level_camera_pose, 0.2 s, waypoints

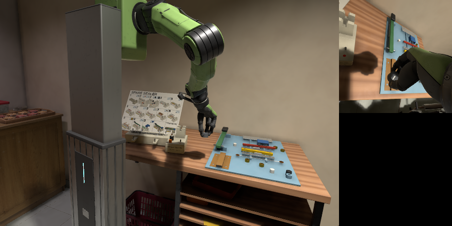R 171 267 909, -1 99 -14, 70 11 70, 24, tips 15 27 124, 24 66 125, 6 65 125, -10 43 56. Base. Camera 1235, 1 20 98, 100 -4 0
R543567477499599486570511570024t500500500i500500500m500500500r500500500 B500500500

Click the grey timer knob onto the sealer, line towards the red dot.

R527567476496599490544511589009t501508498i500496499m500496499
